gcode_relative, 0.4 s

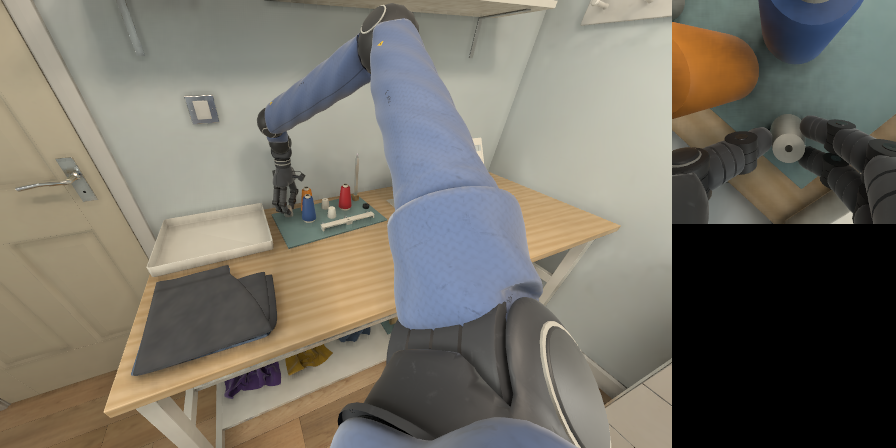R 810 -643 825, 0 0 -100, -28 96 0, 23, tips 0 -22 177, 15 23 178, -15 24 178. Base. Head -52 33. Camera 111 -77 1325, 52 -65 -55, -78 -62 0

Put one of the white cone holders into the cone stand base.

G91 G1 X-0.5 Y-0.2 Z5.5 A0.0 B0.0 C0.0 S6.5
M100 (thumb) 0.0 7.1 -2.4
M100 (index) 0.0 -1.2 -1.5
M100 (middle) 0.0 -5.1 -1.6
